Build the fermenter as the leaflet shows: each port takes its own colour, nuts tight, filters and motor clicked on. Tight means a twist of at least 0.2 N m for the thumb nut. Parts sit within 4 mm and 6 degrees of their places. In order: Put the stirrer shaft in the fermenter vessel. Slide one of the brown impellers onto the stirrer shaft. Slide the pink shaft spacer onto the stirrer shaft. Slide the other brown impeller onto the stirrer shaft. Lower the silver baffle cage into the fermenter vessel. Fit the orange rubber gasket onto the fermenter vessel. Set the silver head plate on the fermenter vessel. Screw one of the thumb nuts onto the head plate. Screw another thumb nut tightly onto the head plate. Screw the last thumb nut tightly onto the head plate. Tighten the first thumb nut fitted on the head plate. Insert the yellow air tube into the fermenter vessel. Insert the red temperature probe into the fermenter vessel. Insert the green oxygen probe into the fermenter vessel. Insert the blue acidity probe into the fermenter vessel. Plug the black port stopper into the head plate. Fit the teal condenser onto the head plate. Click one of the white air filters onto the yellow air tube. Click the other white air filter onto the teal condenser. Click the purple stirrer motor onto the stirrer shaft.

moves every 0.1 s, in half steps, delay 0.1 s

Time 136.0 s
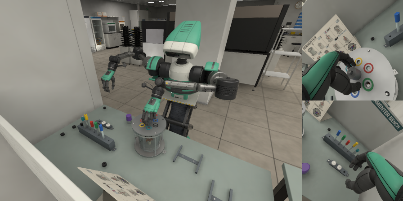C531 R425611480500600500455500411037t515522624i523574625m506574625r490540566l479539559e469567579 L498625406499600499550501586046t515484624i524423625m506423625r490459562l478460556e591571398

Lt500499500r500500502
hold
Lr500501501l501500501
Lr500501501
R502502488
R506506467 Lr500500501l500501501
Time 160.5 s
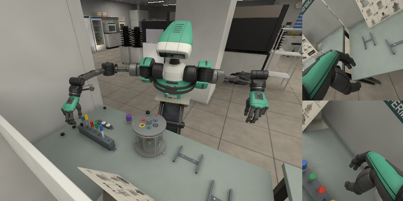C531 R390626407500600500477500403041t515519624i524574625m506575625r490540566l479539560e416582512 L627611394500600500529500596046t515484624i524423625m506423625r490460566l478461560e667594487

R391546528500536502500
R397552535500534502500
R400558539500534502500
R405562544500532502500
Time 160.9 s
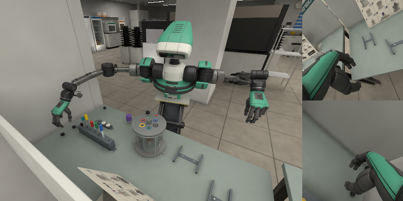C531 R367637413500600500452501412041t515519624i524574625m506575625r490540566l479539560e416583510 L627611394500600500529500596046t515484624i524423625m506423625r490460566l478461560e667595487

R411564547498530502500
R419562548498530502500
R434556544500526500500
R451550534500522500500
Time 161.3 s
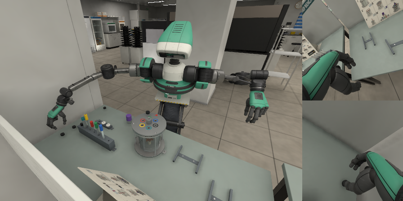C531 R349650423500600500434500425041t515519624i524574625m506575625r490540566l479539560e416586507 L627611394500600500529500596046t515484624i524423625m506423625r490460566l478461560e667595487

R473542519500516502500
R489532509500510502500
R498518502
hold
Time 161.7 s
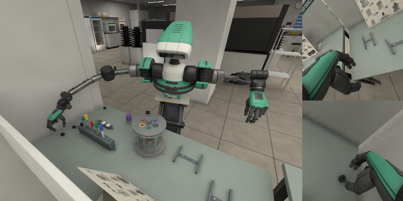C531 R344658427500600500427500432041t515519624i524574625m506575625r490540566l479539560e416588505 L627611394500600500529500596046t515484624i524423625m506423625r490460566l478461560e667595487

hold
hold
hold
R500518502
R498536502
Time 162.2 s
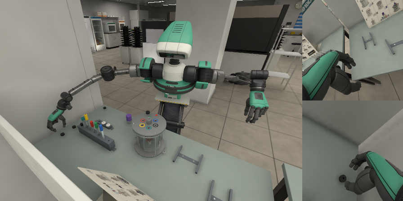C531 R344658427500600500427500432041t515519624i524574625m506575625r490540566l479539560e416588504 L627611394500600500529500596046t515484624i524423625m506423625r490460566l478461560e667595487

R498550502
R498552502
R500548502e505512480
R500538500
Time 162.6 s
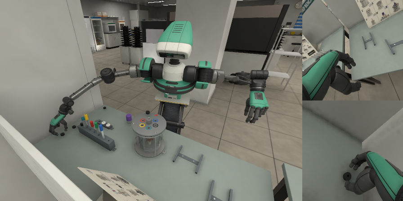C531 R343669428500600500427500432041t515519624i524574625m506575625r490540566l479539560e417592501 L627611394500600500529500596046t515484624i524423625m506423625r490460566l478461560e667595487

R500518500
hold
hold
R500500500
Rt500504500i500498500m500498500
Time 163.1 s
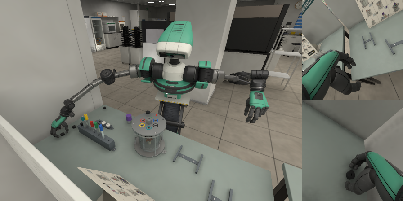C531 R343673428500600500427500432041t515519624i524574625m506575625r490540566l479539560e417593499 L627611394500600500529500596046t515484624i524423625m506423625r490460566l478461560e667594487

Rt500510500i500492500m500492500
Rt500513500i500489500m500489500
Ri500489500m500489500
Rt501506498i500497499m500498499l500500499
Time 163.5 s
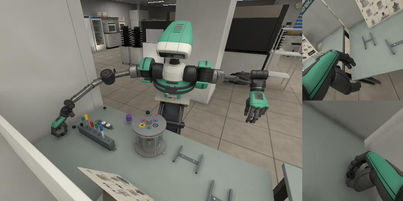C531 R343673427500600500427500432022t515529625i524566625m506566625r490540566l479539560e417593499 L627611394500600500529500596046t515484624i524423625m506423625r490460566l478461560e667594487

Rt501515495i499495498m500494497r500500498l500500498
Rt503524490i498491496m500490495r500500497l501500497
Rt502524490i498489496m499488495
Rt502523491i498488496m499487495r500500497l501501497
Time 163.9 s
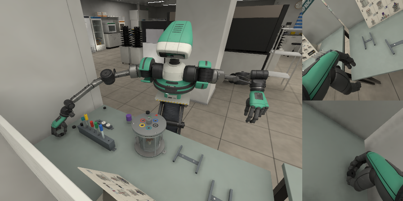C531 R343673427500600500427500432016t516533623i523564624m506565624r490540563l479539558e417593499 L627611394500600500529500596046t515484624i524423625m506423625r490460566l478461560e667594487

Rr500500497
Rt501519493i499490497m500488495l501500498
Rt501514495i499493498m500491497r500501497l500500498
Rl500500498
Rt500515495r500501497l500500498
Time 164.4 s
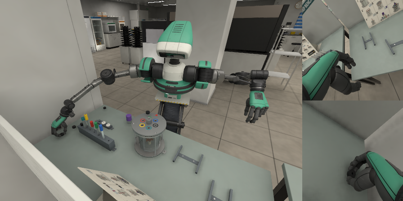C531 R343673428500600500427500432016t516533623i524563624m506565624r490540560l479539554e417593499 L627611394500600500529500596046t515484624i524423625m506423625r490460566l478461560e667594487

Rl500501498
hold
Rr500501499
hold
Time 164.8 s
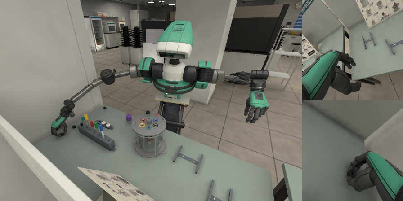C531 R343673428500600500427500432017t515533623i523563624m506565625r490541557l478540552e417593499 L627611394500600500529500596046t515484624i524423625m506423625r490460566l478461560e667594487

Rl500501499
R500490498500498500500r499501499
R502472498500494500500
R515456492500486500500
R535448482500472500500
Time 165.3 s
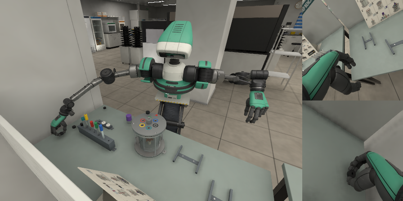C531 R344669427500600500429500429017t515533623i523563624m506565625r490543556l478542551e417592500 L627611394500600500529500596046t515484624i524423625m506423625r490460566l478461560e667594487

R556442471500462500500
R574434461500458500500t501518494i499492498m500490496
R584430457500458500500t501521492i499490497m500488495
R591430455500458500500t502523491i499489496m500487494
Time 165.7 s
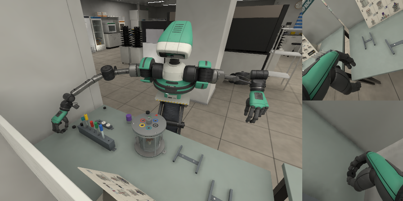C531 R357656420499600500451499413016t515533623i523563625m506565625r490543556l478542551e416588507 L627611394500600500529500596046t515484624i524423625m506423625r490460566l478461560e667594487

R595432456500458498500
R596434458502458498500t502524491i498489497m499486494
R598438458502458498500i498490497
R600440459500458498500
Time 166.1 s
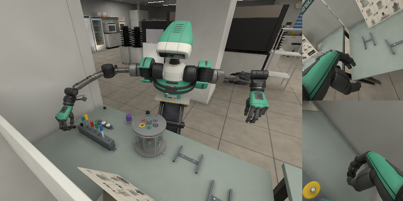C531 R376642411499600500479500402016t514533623i524562624m506565624r490543556l478542551e416585511 L627611394500600500529500596046t515484624i524423625m506423625r490460566l478461560e667594487

R604444461500458498500e499482490
R606446462500458498500t502522492i499491497m500487495e500484482
R608448462500458498500
R610454464500458498500t502520492m500488495
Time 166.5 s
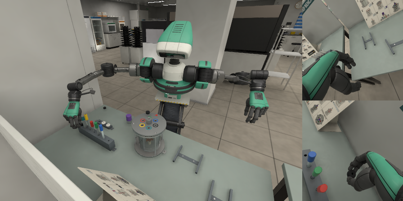C531 R398630403499600500510500400016t515533624i524562625m506565624r490543556l478542551e416582509 L627611394500600500529500596046t515484624i524423625m506423625r490460566l478461560e667594487

R611456466500458500500t502520493i498492497
R613460470500458500500
R615462471500456498500t502519493
R615466473500456498500e507484448
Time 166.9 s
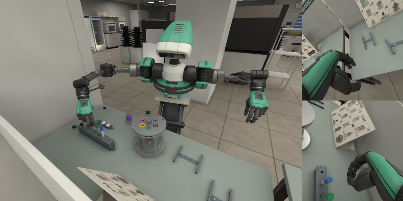C531 R422622397499600500540500408016t515533624i523562624m506565624r490543556l478542551e416581502 L627611394500600500529500596046t515484624i524423625m506423625r490460566l478461560e667595487

R617472473502458500500t502520493
R616474475500460500500t501521492i499491497
R618478477500458500500
R619480481500458500500
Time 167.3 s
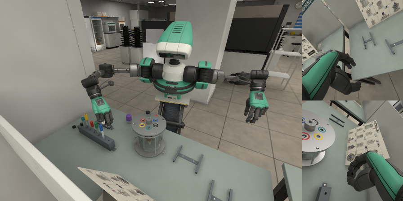C531 R447616391499600500566500425016t515533624i523562624m506565624r490543556l478542551e418579491 L627611394500600500529500596046t515484624i524423625m506423625r490460566l478461560e667595487

R619484481500458498500e524488439
R619488483500460498500e529488435
R621492484500460500500e535492430
R621496486500458500500e542496427
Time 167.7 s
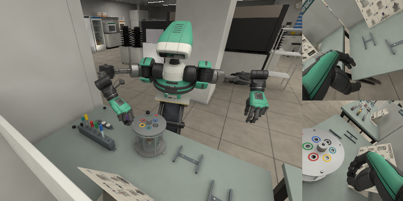C531 R472613388499600500586500449016t514533624i524562624m506565624r490543556l478542551e423576477 L627611394500600500529500596046t515484624i524423625m506423625r490460566l478461560e667595487

R619498485500458500500e550496424
R617504487500458500500e556502425
R606508492500458500500e555504437
R586510493500462498500e551506446
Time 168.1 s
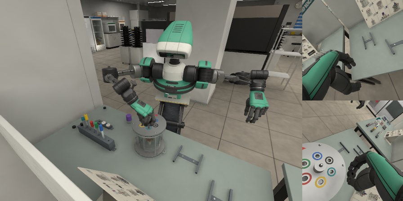C531 R497613385499600500598501478016t514533624i524562624m506565624r490543556l478542551e434576462 L627611394500600500529500596046t515484624i524423625m506423625r490460566l478461560e667594487

R555514497500470498500
R524522499500482500500
R504520501
hold
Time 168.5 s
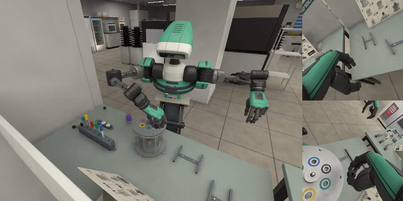C531 R507617384499600500600501497016t514533624i524562624m506565624r490543556l478542551e442578453 L627611394500600500529500596046t515484624i524423625m506423625r490460566l478461560e667595487

R500502500
hold
hold
R497514506
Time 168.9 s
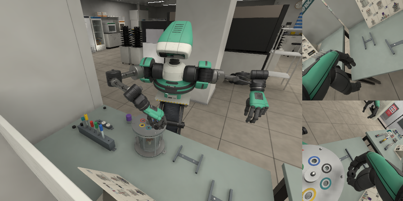C531 R507617384500600500600500496016t514533624i524562624m506565624r490543556l478542551e442578453 L627611394500600500529500596046t515484624i524423625m506423625r490460566l478461560e667595487

R494530511
R494534511
R495530507
R497524504
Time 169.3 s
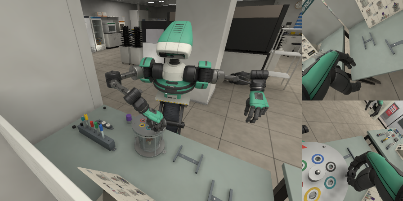C531 R506623386500600500600500496016t514533624i524562624m506565624r490543556l478542551e441581454 L627611394500600500529500596046t515484624i524423625m506423625r490460566l478461560e667595487

R500518502500498500500
R500508500
hold
Rt502522492m500488495
hold
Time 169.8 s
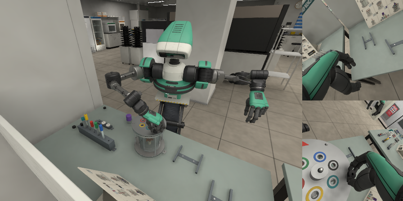C531 R506626386500600500600500497016t514532624i524561624m506564624r490543556l478542551e440583455 L627611394500600500529500596046t515484624i524423625m506423625r490460566l478461560e667594487

R500502500500508500500
R503502496500546500500e474484527
R503500494500588500500
R503500494498600500500e464448546
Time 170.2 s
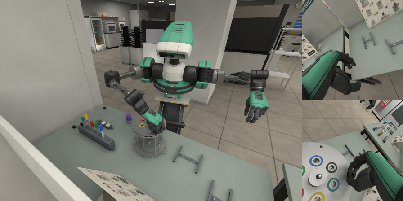C531 R506626386499600501597501475016t515532624i524561624m506564624r490543556l478542551e438581457 L627611394500600500529500596046t515484624i524423625m506423625r490460566l478461560e667594487

R501500494498594498500
R501500496498590498500
R501500496498588498500
R499500496498588500500e511478493
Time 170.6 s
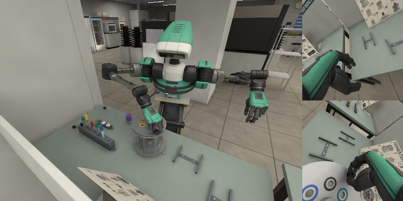C531 R507626386500600501559501419016t515532624i524561624m506564624r490543556l478542551e433571464 L627611394500600500529500596046t515484624i524423625m506423625r490460566l478461560e667594487

R499500496498594500500e521494477
R499500496500606500500
R499500496498592500500
R497500496498550502500
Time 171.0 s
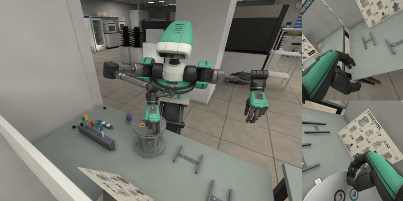C531 R507626386500600501493501400016t515532624i524561624m506564624r490543556l478542551e437568460 L627611394500600500529500596046t515484624i524423625m506423625r490460566l478461560e667595487

hold
Ri499493498m500489496
hold
R484498502t501513496i499496499m500494498
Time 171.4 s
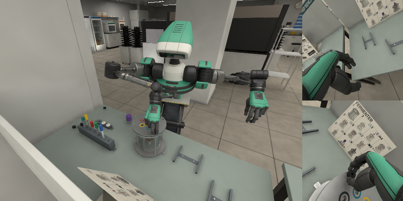C531 R507626386500600500480500402016t515532624i524561624m506564624r490543556l478542551e440567457 L627611394500600500529500596046t515484624i524423625m506423625r490460566l478461560e667595487

R460498511t500501500i499500500m499499500
R451498508t499499500i499500500m499501500
R467500488t496498500i499498499m500503500
R512500473t499495500i500500499r500499501l500499501e525492477
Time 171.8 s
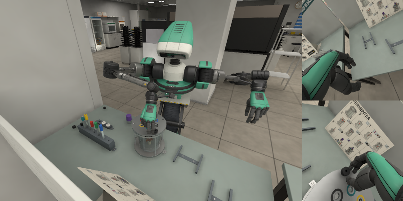C531 R501626386500600500480500402016t516532624i524563625m506564624r490543556l478542551e436567461 L627611394500600500529500596046t515484624i524423625m506423625r490460566l478461560e667595487

R556500471i500502500m500501500r501497503
R570498487i500503501m500501501r500498506l501498505
R563500510i500502501
R529498524t511508500
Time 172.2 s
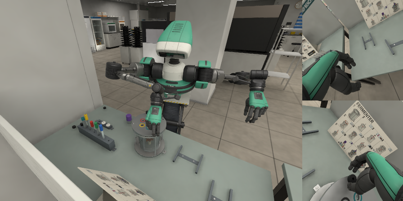C531 R510626383500600500480500402028t511522624i524565625m506566625r490540560l478540554e443567455 L627611394500600500529500596046t515484624i524423625m506423625r490460566l478461560e667594487

R481500534t503503500r500500502l500500503
R444498529t500501500i500501500r500500502l500500502
R428500513t499500500m500499500r500500502e456502543
R442502496m499494498r500500502l501500502e470502530
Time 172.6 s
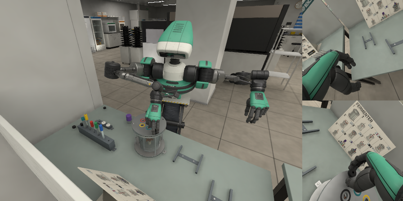C531 R506625388500600499480499402028t516527624i525570626m507570626r490540563l478539558e440567458 L627611394500600500529500596046t515484624i524423625m506423625r490460566l478461560e667594487

R477500477i499495499e498502502
R519500466e523500475
R556500471r500500501e544498457
R566502489e546496460
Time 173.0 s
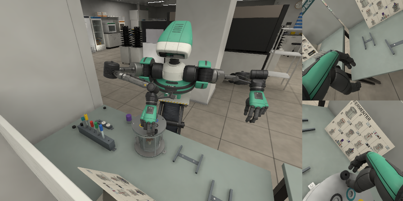C531 R503626383499600500480500402026t512525624i524566625m506566625r490540565l479539559e438567459 L627611394500600500529500596046t515484624i524423625m506423625r490460566l478461560e667594487

R559500508
R525500523t508508500m500501501
R481500536t502502500i500501500
R446498529
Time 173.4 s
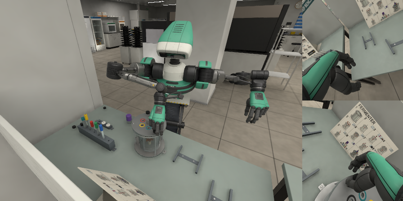C531 R512626386499600500480500402025t516527624i524566625m506567625r490540566l479539559e444566454 L627611394500600500529500596046t515484624i524423625m506423625r490460566l478461560e667594487

R430500513t499500500m500498499
R442502494m500493498e472502529
R475502477t499500500i498494500
R519498466i499498500m500499500
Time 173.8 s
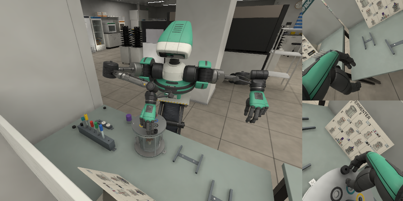C531 R500626387500600500480500402025t515527624i524568625m506567625r490540566l479539559e436567461 L627611394500600500529500596046t515484624i524423625m506423625r490460566l478461560e667594487

R556500471m500501500
R566500487
R559500510t509504500
R527500524t509509499e504490499
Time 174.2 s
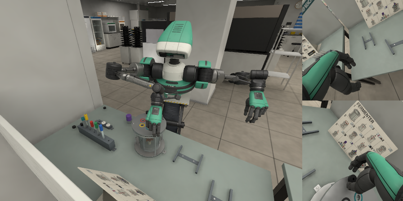C531 R510626383500600500480500402029t512523625i523566625m507567625r490540566l479539559e443567455 L627611394500600500529500596046t515484624i524423625m506423625r490460566l478461560e667594487

R481500534t502503500e477490523
R446498529t499500500
R430498513
R442500494m499493498
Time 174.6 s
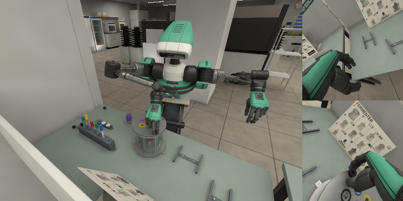C531 R506626388500600499480499402029t516527624i524571626m507571626r490540566l479539559e440566458 L627611394500600500529500596046t515484624i524423625m506423625r490460566l478461560e667594487

R475500477
R517500466m500499500
R556500471
R568500489e548490460
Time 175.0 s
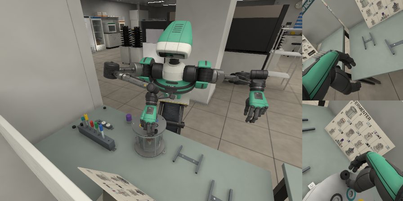C531 R503626383499600500480500402027t512525624i523567625m506566625r490540566l479539559e438567459 L627611394500600500529500596046t515484624i524423625m506423625r490460566l478461560e667594487

R559500510t509505500
R525500523t508509499
R481500534t502503500
R446498529t499500500
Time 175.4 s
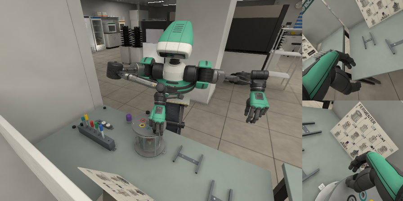C531 R512626386499600500480500402024t516528624i523567625m507567625r490540566l479539559e445566454 L627611394500600500529500596046t515484624i524423625m506423625r490460566l478461560e667594487

R428500513
R442502494t499499500
R475500477e497496504
R519498466
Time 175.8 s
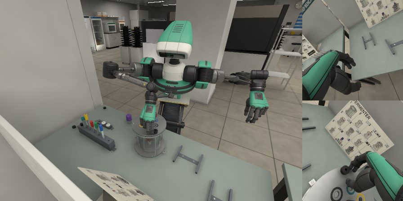C531 R500626387500600500480500402025t515527624i523567625m507567625r490540566l479539559e436568461 L627611394500600500529500596046t515484624i524423625m506423625r490460566l478461560e667594487

R556500471
R568502489
R559500510t509504500
R525500523t509508500
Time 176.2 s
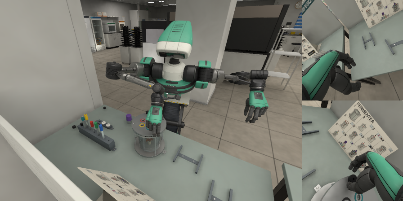C531 R511626383500600500480500402029t512523625i523567625m507567625r490540566l479539559e443567455 L627611394500600500529500596046t515484624i524423625m506423625r490460566l478461560e667594487

R481500534t502503500
R446498529t500501500e459496539
R430500513t498499500
R442502494t499499500
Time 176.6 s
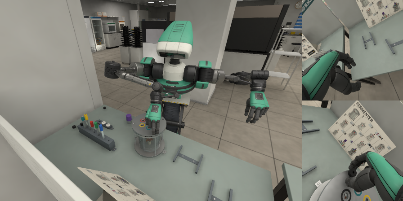C531 R506626388500600499480499402028t516527624i524570626m507571626r490540566l479539559e440566457 L627611394500600500529500596046t515484624i524423625m506423625r490460566l478461560e667594487

R475500477
R516498468
R556500471
R568500487e546494460
